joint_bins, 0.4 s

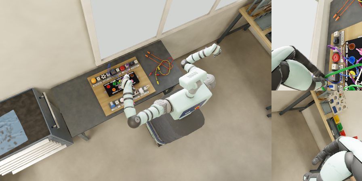R joints 68 4 65 132 -36 -122 9, 270 -519 1059, -25 -4 -97, 17 -99 0, 11, tips 13 23 104, 13 55 105, 5 37 62. L joints 54 125 -41 124 130 -49 -9, 411 379 1114, 18 21 -96, -76 65 0, 0, tips 13 -32 105, 14 -44 106, 6 -38 53. Torso joints 243. Base. Camera -150 704 2694, 26 -22 -94, -47 -88 7

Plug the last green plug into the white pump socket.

128 128 128 128 128 128 128 33 128 128 128 128 128 128 128 128 128 125 142 101 98 131 140 110 0 128 128 128 128 128 128 128 128 128 128 128 128 128
